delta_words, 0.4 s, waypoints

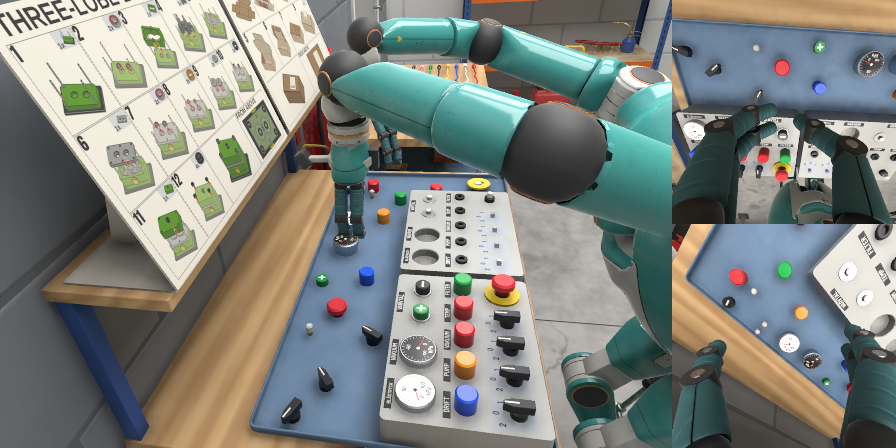R 42 435 983, 0 100 0, 60 0 -80, 126, tips 0 -75 146, 12 74 147, -12 74 147. L -2 417 646, 0 100 0, 19 0 98, 18, tips 0 19 146, 12 -15 147, -12 -15 147. Base. Camera 1435, -4 54 84, 100 8 0

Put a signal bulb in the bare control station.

R right 0 L left 83 down 125 near 42 tipaway 0 close 2t500498500i500500500m500500500
